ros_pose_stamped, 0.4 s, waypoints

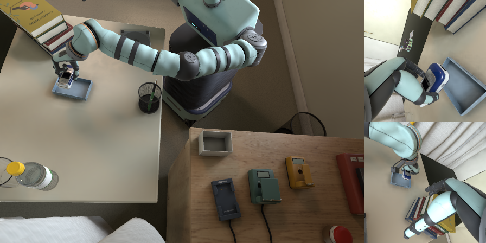R 522 -214 262, 0 0 -100, 100 0 0, 81, tips 13 -10 103, 18 89 104, 3 90 105. L 740 -125 95, 28 20 -94, -59 80 0, 23, tips 13 -15 104, 12 -63 105, 6 -38 53. Camera 850 378 790, -38 -16 -91, -70 69 17
right_pose: {position: {x: 0.5216, y: -0.2144, z: 0.2620}, orientation: {x: -0.706, y: -0.708, z: 0.000, w: 0.003}}
right_gripper: {position: 0.0806}
right_thumb: {thumb_x: 0.0126, thumb_y: -0.0104, thumb_z: 0.1033}
right_index: {index_x: 0.0178, index_y: 0.0890, index_z: 0.1043}
right_middle: {middle_x: 0.0034, middle_y: 0.0896, middle_z: 0.1053}
left_pose: {position: {x: 0.7404, y: -0.1249, z: 0.0950}, orientation: {x: -0.308, y: 0.935, z: 0.054, w: 0.167}}
left_gripper: {position: 0.0230}
left_thumb: {thumb_x: 0.0128, thumb_y: -0.0146, thumb_z: 0.1044}
left_index: {index_x: 0.0122, index_y: -0.0627, index_z: 0.1051}
left_middle: {middle_x: 0.0056, middle_y: -0.0377, middle_z: 0.0526}

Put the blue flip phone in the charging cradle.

right_pose: {position: {x: 0.5224, y: -0.2133, z: 0.2621}, orientation: {x: -0.706, y: -0.708, z: 0.001, w: 0.002}}
left_pose: {position: {x: 0.7252, y: -0.0354, z: 0.1403}, orientation: {x: -0.330, y: 0.928, z: 0.057, w: 0.163}}
left_gripper: {position: 0.0080}
left_thumb: {thumb_x: 0.0139, thumb_y: -0.0351, thumb_z: 0.0997}
left_index: {index_x: 0.0148, index_y: -0.0431, index_z: 0.1003}
left_middle: {middle_x: 0.0057, middle_y: -0.0377, middle_z: 0.0525}
